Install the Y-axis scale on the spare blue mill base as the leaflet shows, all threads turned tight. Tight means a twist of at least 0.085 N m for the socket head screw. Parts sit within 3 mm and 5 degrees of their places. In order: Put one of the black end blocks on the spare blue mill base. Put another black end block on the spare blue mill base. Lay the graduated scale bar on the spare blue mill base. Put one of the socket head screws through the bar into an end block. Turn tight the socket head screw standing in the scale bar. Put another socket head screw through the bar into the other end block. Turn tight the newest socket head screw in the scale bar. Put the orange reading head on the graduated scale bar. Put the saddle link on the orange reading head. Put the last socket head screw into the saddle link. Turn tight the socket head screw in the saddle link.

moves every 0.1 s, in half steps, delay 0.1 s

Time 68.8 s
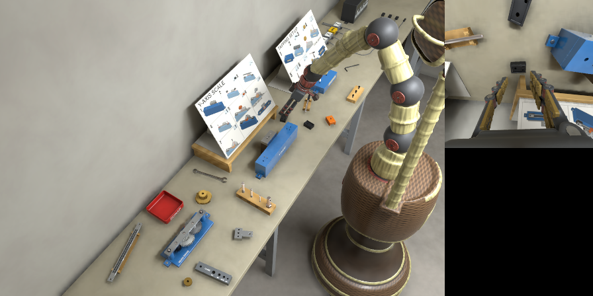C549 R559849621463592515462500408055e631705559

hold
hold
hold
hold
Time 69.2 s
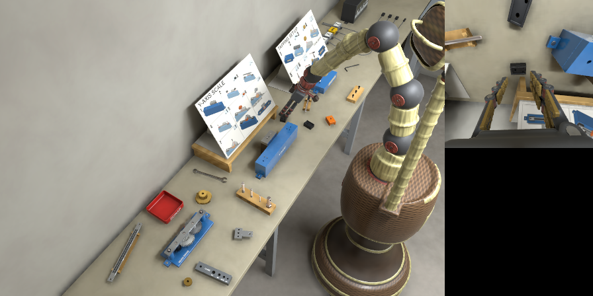C549 R560850621463592515462500408055e631707559

R500522502
R498544504502502502500
R498554502
R500542500
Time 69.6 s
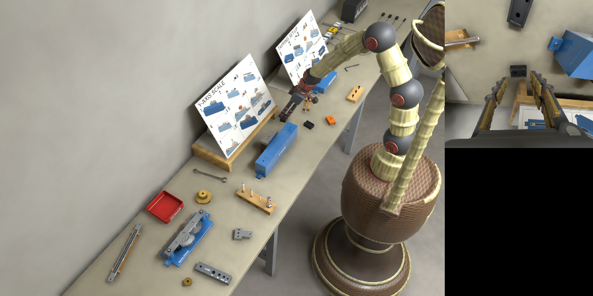C549 R559855621463592516461500408055e629710561

R502522498
hold
hold
R502498500500500500478
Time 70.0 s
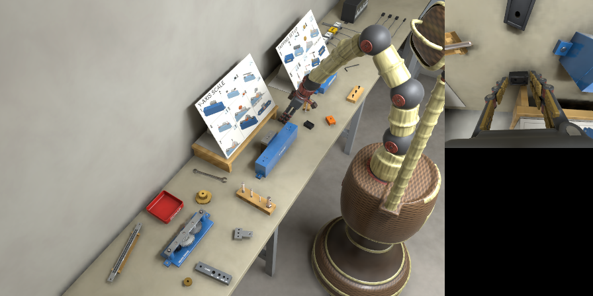C549 R559861621462591516461500408055e627713563

hold
R502498498
hold
R502498498
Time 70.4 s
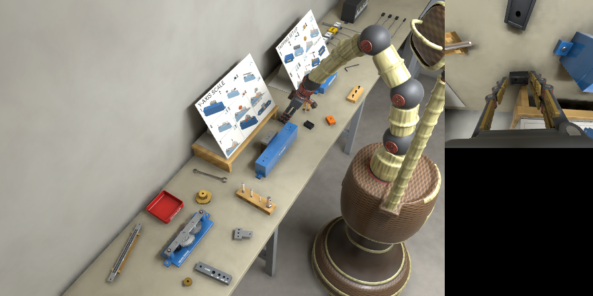C549 R559861621462591516461500408051e627713563

hold
hold
hold
R502496500
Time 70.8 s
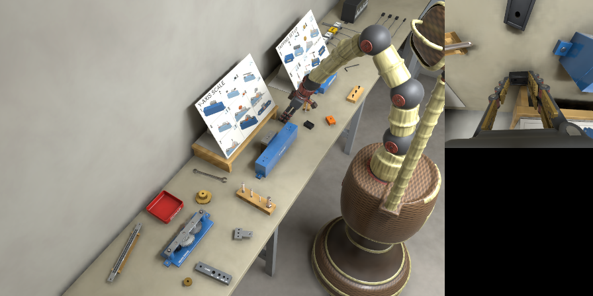C549 R559861621462591516461500408044e627713563

R502484498
R502468498
R500454498
R502450500
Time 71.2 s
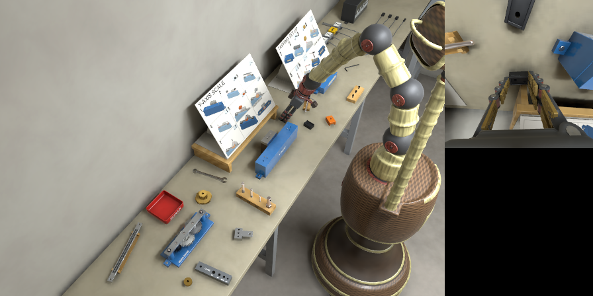C549 R559857621462591516461500408044e629710561

R502458500
R502468498
hold
hold
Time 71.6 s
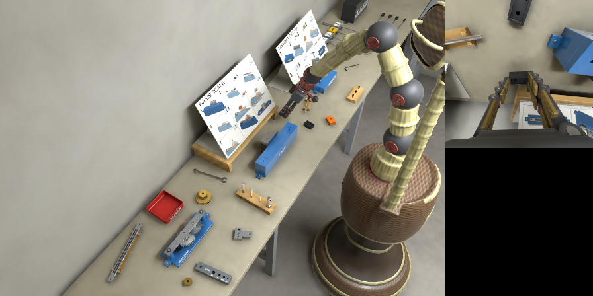C549 R559850621463591516461500408044e631707559

R502498498
hold
hold
R503474494500504500500
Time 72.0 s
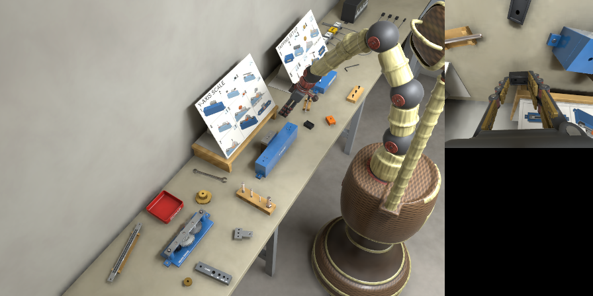C549 R559849621463591516461500408044e631707558

R501448490500508500500
R502418480502512498500
R503404468502514498500
R505402448500516498500
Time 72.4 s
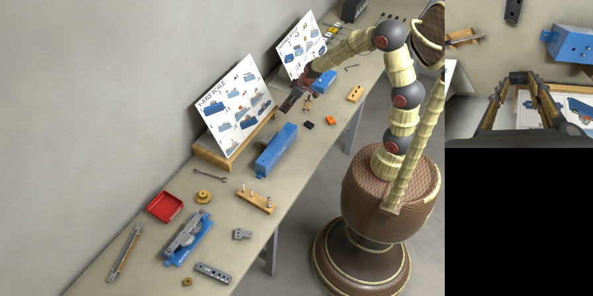C549 R559839619464591519455501411044e635703553

R506416426498516500500
R508446404498512500500
R507476392498508500500
R507504390498506502500
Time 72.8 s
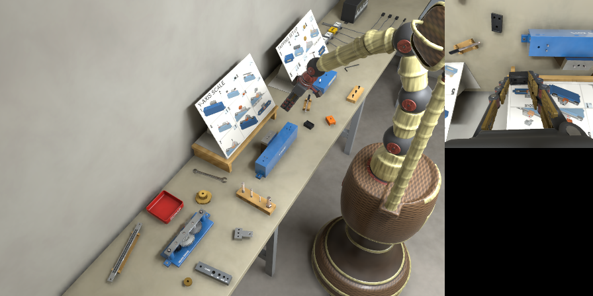C549 R560825603467592523447502415044e646696537

R506522402496506502500
R505536432498506502500
R502540464498504502500
R501538488
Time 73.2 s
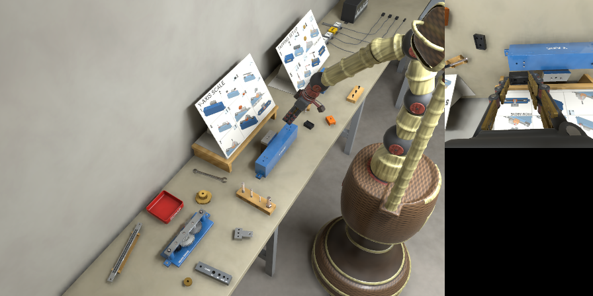C549 R561831586467591524443501418044e650696531

R502528496
R504514498
hold
hold
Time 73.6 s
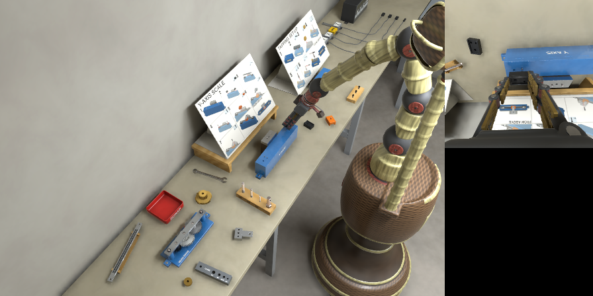C549 R561835585467591524443501418044e648696532

hold
hold
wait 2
R504496504
hold
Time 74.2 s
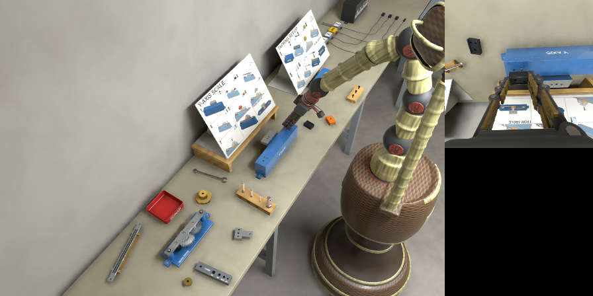C549 R561835585467591524443501418044e647696532

hold
hold
R504502500
R508508503500502500500
R508514503
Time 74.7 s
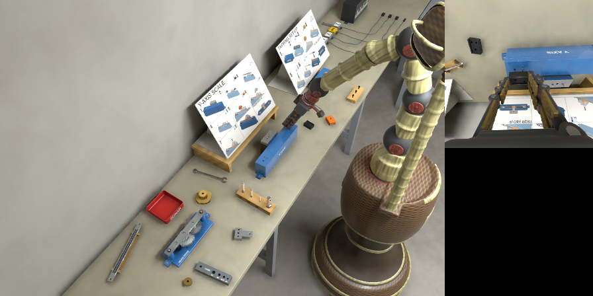C549 R561835586467591524443501418044e647696533

R504516500
R502516500
R502516500
R504512500
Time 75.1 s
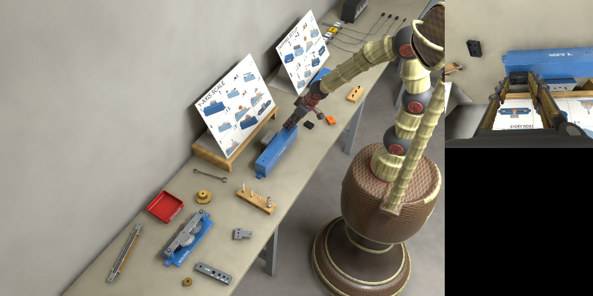C549 R562839586467591524442501419044e645697534

R504510500
hold
hold
R502500500500500500511
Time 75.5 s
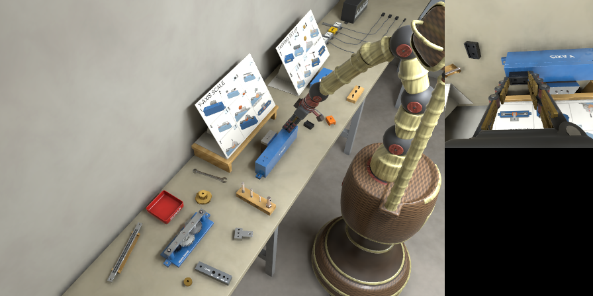C549 R562841586467591524442501419044e643698535

hold
R502498500
hold
hold
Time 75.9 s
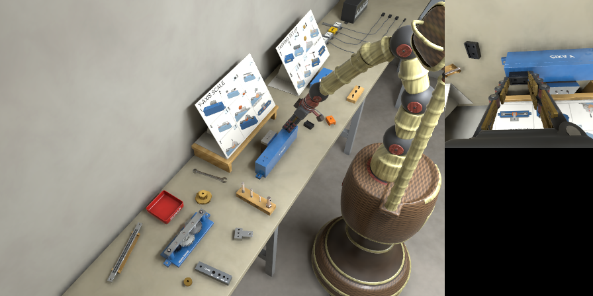C549 R562841586467591524442501419045e643698535

R504498500
hold
hold
hold
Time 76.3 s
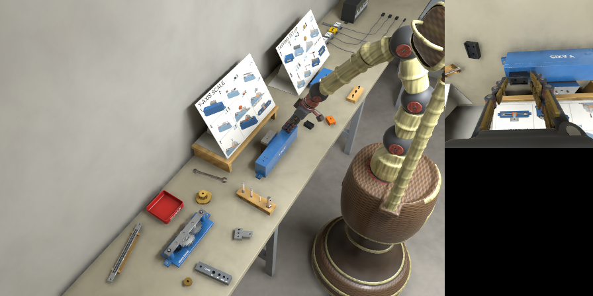C549 R562841586467591524442501419055e643698535

R504476500
R506454503500500500493
R519428514498504500500
R539422528496508500491
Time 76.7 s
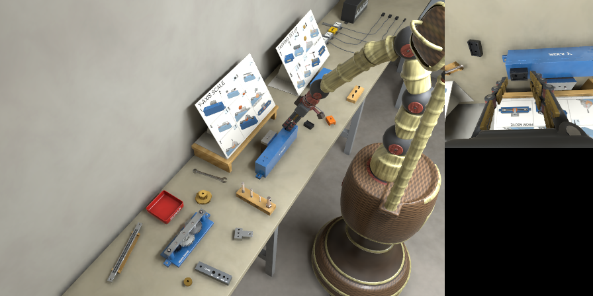C549 R562835586467591524442501419055e647697533

R562434547496512500500
R578460560496516500500
R587492569498520498500
R586516567500520498500
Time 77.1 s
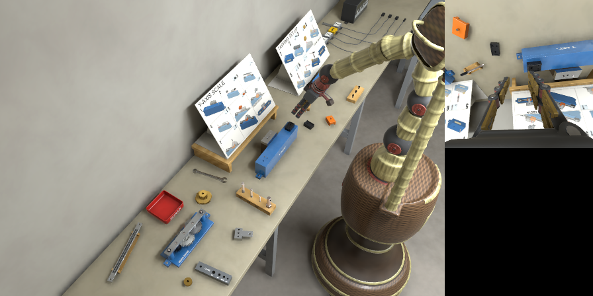C549 R576825597469592524434498425046e659695527

R571548553500516498500
R552572540502510498500
R534586526
R522584516
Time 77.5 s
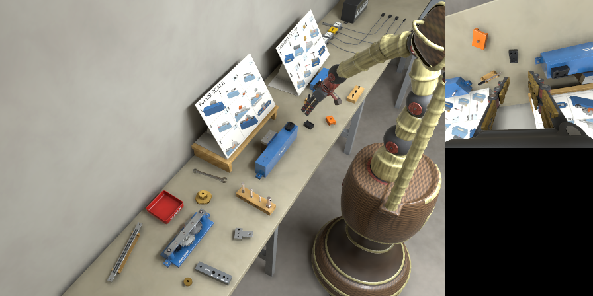C549 R586835605472592527429498430046e656695531

R513570507502502498500
R510552503
R506536501
R506526501502500500500
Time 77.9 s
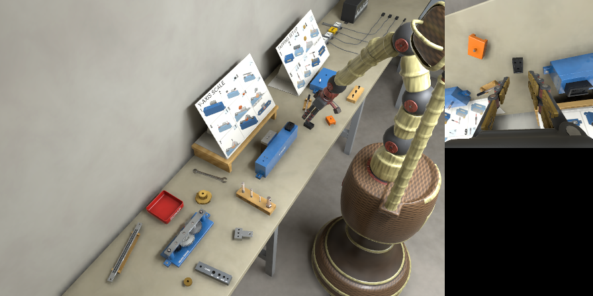C549 R588848607473592528428499431046e647699541

R504514500
hold
hold
hold
hold
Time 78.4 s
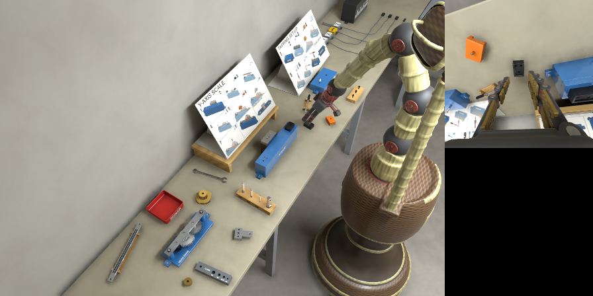C549 R588851607473592528428500431046e646700543

hold
R502498498
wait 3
R502518500
R502540500
R502550500
R504540498
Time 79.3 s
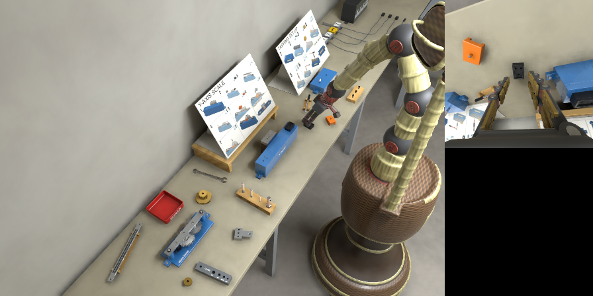C549 R588855607473592528428500431046e644703544

R504520498500500500500
hold
R502498500
R502500500500500500472
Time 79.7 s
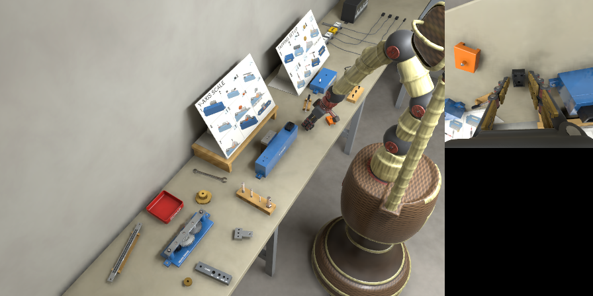C549 R588861606473592528428500431046e644708545

hold
hold
hold
R502498500
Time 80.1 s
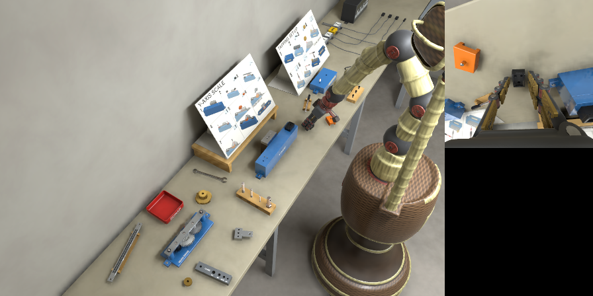C549 R588861606473592528428500431039e644708545

hold
hold
hold
hold
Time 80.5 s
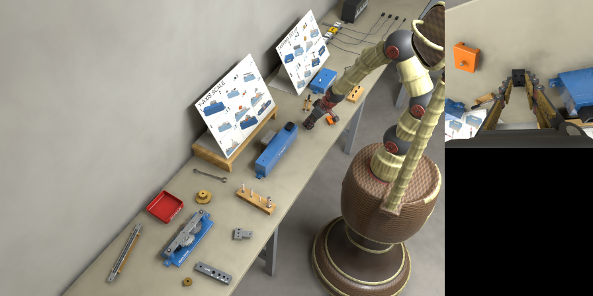C549 R588861607473592528428500431029e644708545

hold
R502496498
R502484498
R502468500
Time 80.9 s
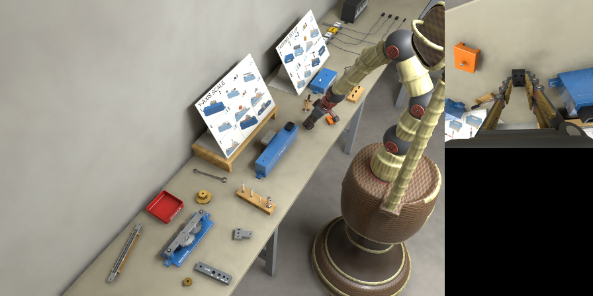C549 R588860606473592528428500431029e644707545

R502454502
R502452500
R502458500
R502470500
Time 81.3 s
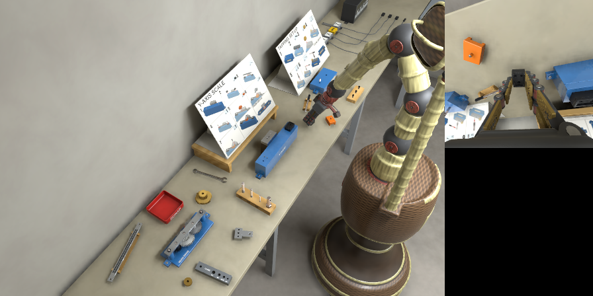C549 R589851606473592528428500431029e645700543

R502482500
hold
hold
hold
R498472496500494498500
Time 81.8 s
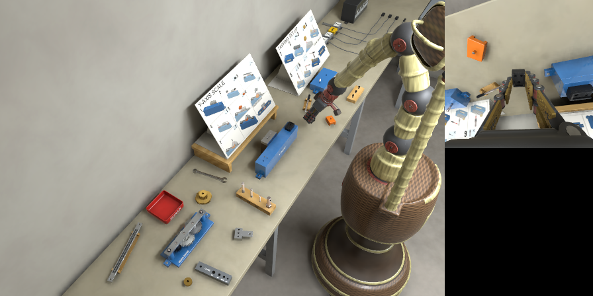C549 R589850606473592528428500431029e646699542

R495444491502486496500
R486412482505476492500
R477400471505466490500
R459400454507454489500
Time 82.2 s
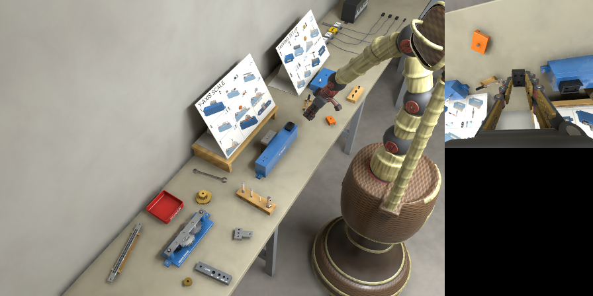C549 R586838604473593527437504423029e654696532

R442418436507444489500
R426446422509438489500
R416470413509434491500
R413486407511432493500
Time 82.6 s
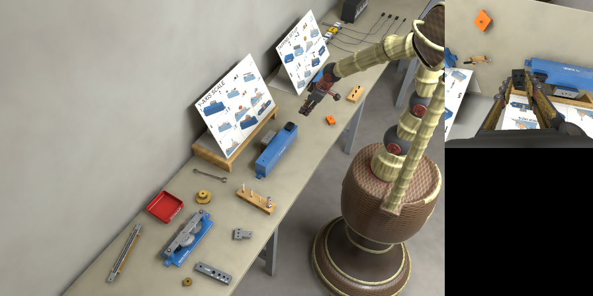C549 R575824591472593522470514406029e659695526

R415490405509432495500
R415496405505434494500
R415496405501434494500
R415500405497434494500
